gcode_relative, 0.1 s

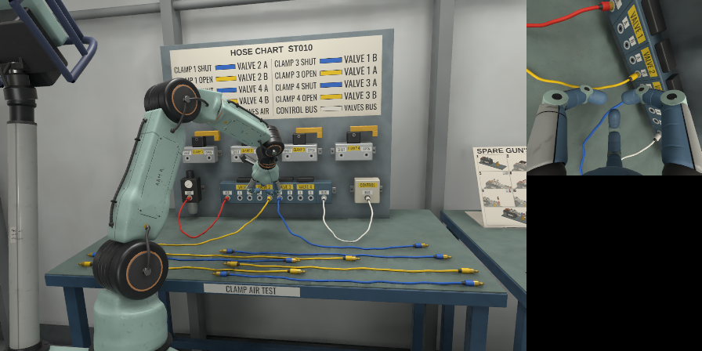R 544 -193 160, 63 22 -75, 55 -81 22, 24, tips 0 -20 132, 17 10 133, -17 10 133. Base. Camera -706 -402 463, 97 16 -19, 15 -99 -4

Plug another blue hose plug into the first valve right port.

G91 G1 X-10.7 Y2.2 Z-1.9 A-0.8 B0.1 C4.1 S23.9
